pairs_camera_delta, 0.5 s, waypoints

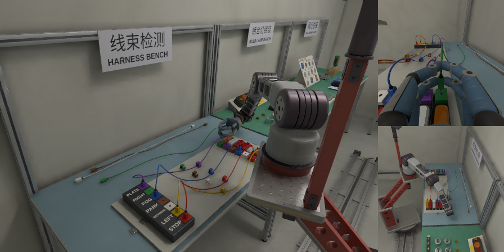R 185 31 1371, -68 42 -61, -73 -31 60, 0, tips 19 -2 146, 18 6 146, -18 11 145, -18 -12 145. Base. Camera 1527, 3 -90 -44

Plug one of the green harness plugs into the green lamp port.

position x=-3 y=+9 z=+1 rotation rx=-1.2 ry=-0.5 rz=+1.2 thumb thumb_x=+0 thumb_y=+41 thumb_z=-37 index index_x=+0 index_y=-54 index_z=-57 middle middle_x=+0 middle_y=-52 middle_z=-50 ring ring_x=+0 ring_y=+52 ring_z=-49 | base forward=+0 left=+0 turn_left=+0.0
